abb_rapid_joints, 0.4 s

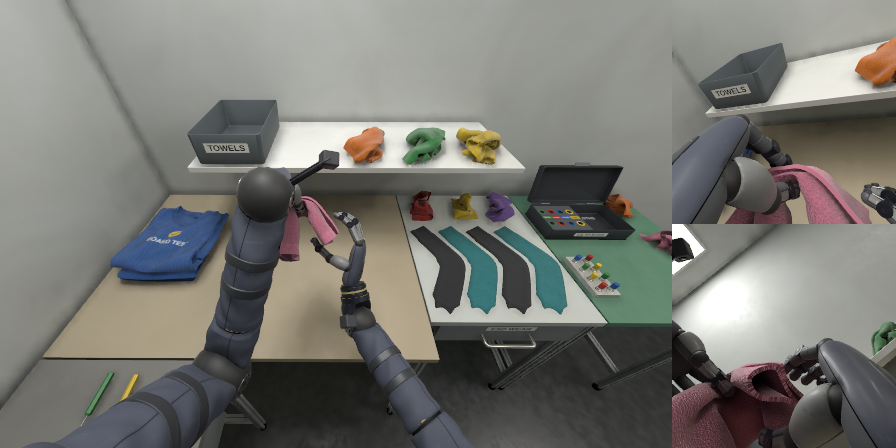R joints 9 -2 -30 81 21 43 43, 562 20 357, 61 71 34, 42 -66 63, 64, tips 15 8 125, 21 87 125, 4 88 126, -13 90 122, -28 91 108. L joints 36 -5 -22 117 164 103 -133, 580 82 422, 36 -23 -90, -86 -46 -23, 5, tips 13 -31 126, 20 -50 125, 9 -52 126, -12 -45 121, -27 -48 109. Torso joints 857. Base. Head 0 43. Camera 134 0 774, 73 0 -68, 0 -100 0
T_ROB_R: MoveAbsJ [9.0,-1.6,-29.8,81.3,21.5,43.4,42.8], vmax, fine, tool0;
T_ROB_R: g_MoveTo 64.3;
T_ROB_R: Set_thumb [15.0,8.5,124.8];
T_ROB_R: Set_index [21.0,87.1,125.3];
T_ROB_R: Set_middle [4.4,88.3,125.5];
T_ROB_R: Set_ring [-12.6,90.1,121.8];
T_ROB_R: Set_little [-28.0,91.1,108.1];
T_ROB_L: MoveAbsJ [36.4,-4.9,-22.1,117.3,163.8,103.5,-133.2], vmax, fine, tool0;
T_ROB_L: g_MoveTo 4.6;
T_ROB_L: Set_thumb [13.1,-31.5,125.8];
T_ROB_L: Set_index [20.5,-49.9,125.2];
T_ROB_L: Set_middle [8.8,-52.1,126.0];
T_ROB_L: Set_ring [-11.8,-44.7,120.7];
T_ROB_L: Set_little [-27.2,-48.5,109.2];
Set_torso [857.5];
Set_base [0.0,0.0,0.0];
Set_head [-0.1,42.9];

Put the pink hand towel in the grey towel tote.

T_ROB_R: MoveAbsJ [9.3,-1.6,-30.0,81.0,21.8,43.3,42.5], vmax, fine, tool0;
T_ROB_R: g_MoveTo 69.3;
T_ROB_R: Set_thumb [14.9,4.7,124.7];
T_ROB_R: Set_index [21.0,89.7,125.5];
T_ROB_R: Set_middle [4.4,89.2,125.5];
T_ROB_R: Set_ring [-12.7,89.9,121.8];
T_ROB_R: Set_little [-27.2,90.5,108.9];
T_ROB_L: MoveAbsJ [36.4,-5.0,-22.0,117.2,163.9,103.5,-133.2], vmax, fine, tool0;
T_ROB_L: g_MoveTo 0.0;
T_ROB_L: Set_thumb [19.5,-73.2,106.5];
T_ROB_L: Set_index [19.3,-31.4,116.1];
T_ROB_L: Set_middle [4.6,-39.9,120.3];
T_ROB_L: Set_ring [-11.4,-42.9,119.8];
T_ROB_L: Set_little [-27.1,-48.4,109.2];
Set_base [0.1,0.0,0.0];
Set_head [0.1,43.0];
